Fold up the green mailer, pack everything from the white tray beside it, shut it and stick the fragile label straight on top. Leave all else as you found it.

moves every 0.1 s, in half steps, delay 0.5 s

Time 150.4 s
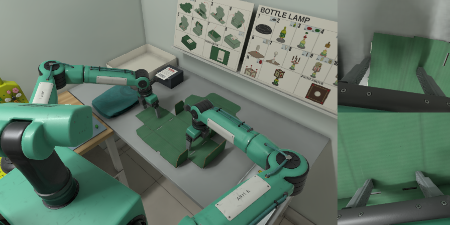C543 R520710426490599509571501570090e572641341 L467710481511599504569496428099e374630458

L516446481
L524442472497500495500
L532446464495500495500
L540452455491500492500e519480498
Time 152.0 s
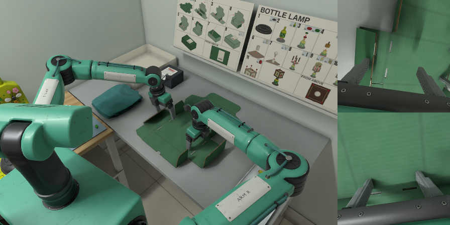C543 R520710426490599509571501570090e572642341 L488697461519598496569484429099e385625457

L497504504
L495458503499500504500e501476496
L492408500499500506500e496452491
L476386487500502508500e482442488
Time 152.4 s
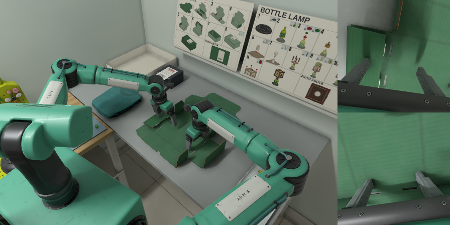C543 R520710426490599509571501570090e572641341 L488706460518598498569486429099e388629458

L453402472500502508500e462450488
L423440457498500508500e437466489
L401482447498500510500e422482490
L403528447498500510500
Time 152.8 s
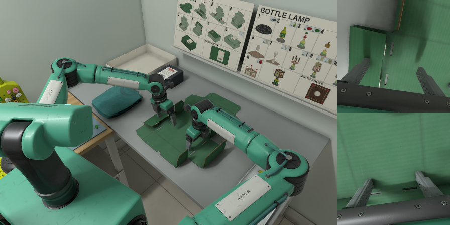C543 R520710426490599509571501570090e572641341 L488702460516599498569487429099e388628458

L421558455498502510500
L454570474498502508500
L484562490499500506500
L498538498
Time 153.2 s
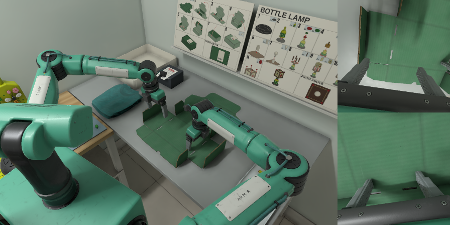C543 R520710426490599509571501570090e572641342 L476685454510599498570491429099e380618456

L500514500
L500500500
hold
L502504500
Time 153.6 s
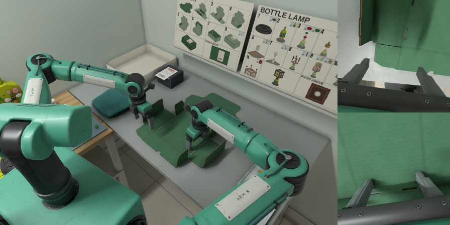C543 R520710426490599509571501570090e572641341 L462696446505600497569494428099e369621455

L500536500e507510504
L498566500e513524507
L498562500
L500538500
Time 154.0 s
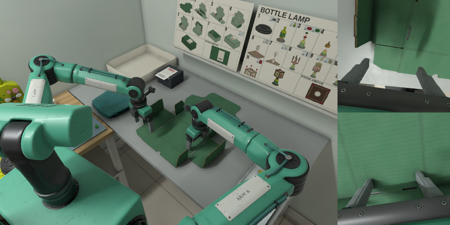C543 R520710426490599509571501570090e572641341 L462699446504600497570495428099e369623456

L505516495
L508508489
L510500490
L508488489
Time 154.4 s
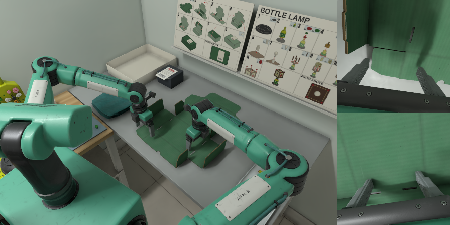C543 R520710426490599509571501570090e572641341 L461708446504600496570495428099e371625457

L510468490
L513450484
L521446476e509474496
L531450470497502495500e519474496
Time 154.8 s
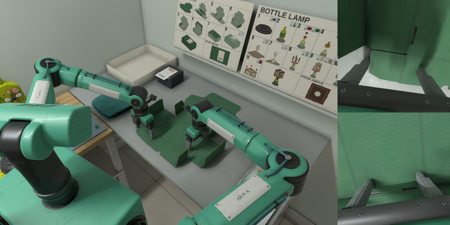C543 R520710426490599509571501570090e572641342 L462710446502600498570497428100e373627457

L539458461493502493500
L544466454488502489500
L549480449485502485500
L549496449483502484500
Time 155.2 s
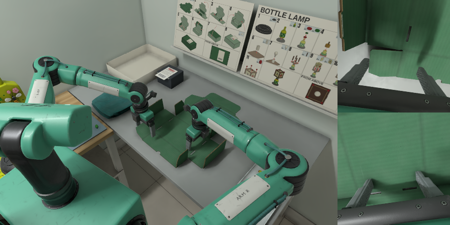C543 R520710426491599508571501571090e572641341 L463703445503600498570496429101e372625457

L549518451486500487500
L543522458e538510504
L531534468e540508502
L521546480500502500500
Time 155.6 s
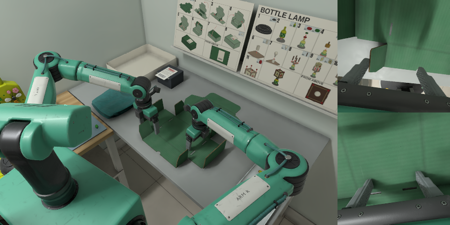C543 R520710426490599509571501571090e572641342 L470693438506600495570492429100e377619456

L508548491502500502500
L500544502504500503500
L495536505
L497528504
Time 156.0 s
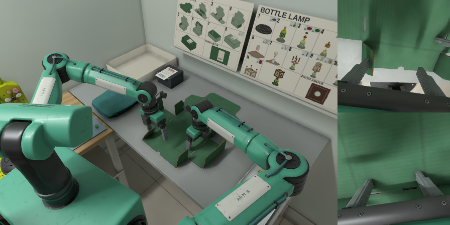C543 R520710426490599509571501571090e572641341 L479696428512599489569484429099e384622457

L498516502
L498510502
L498490502
L498468502498504500500e493484496
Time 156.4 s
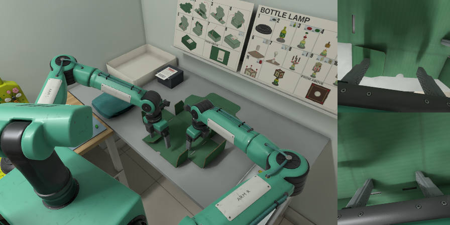C543 R520710426490599509571501571090e572641341 L480706427510599490569486429099e389625457

L498448502500520498500e491476494
L498442500502538498500e493476494
L498444500504554499500
L497446505506564499500
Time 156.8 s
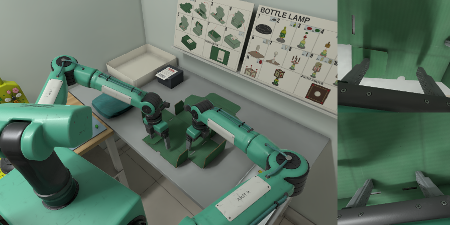C543 R520710426490599509571501571090e572641342 L480707427510599491569487429099e390626458

L489450512508568500500
L479456522508568502500e484488497
L471470533508566502500e474494499
L465482540506566499500e467502499
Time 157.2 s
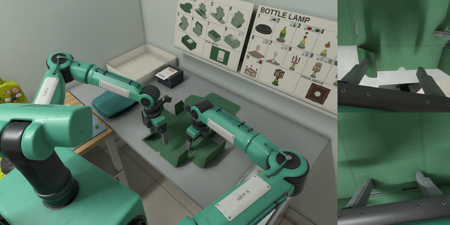C543 R520710426490599509571501571090e572641341 L479697427508599490554487417099e388622457

L463494541506568499500
L465502542508568502500
L467514540508568502500
L472526535508566500500
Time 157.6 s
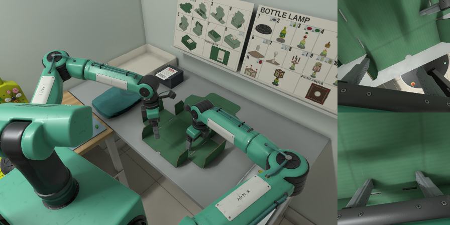C543 R520710426490599509571501571090e572641341 L476687431504600492509492401099e385619456

L481542523506558499500e485522503
L491548512506546501500
L497542505504526501500
L500532500
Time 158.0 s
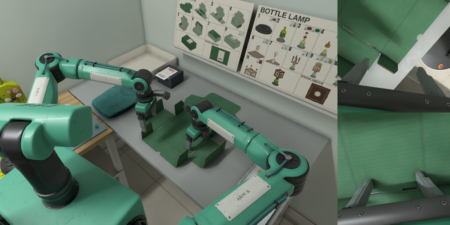C543 R520710426490599509571501571090e572641341 L469686439501600496461497408099e378621456

L500518498
hold
hold
hold
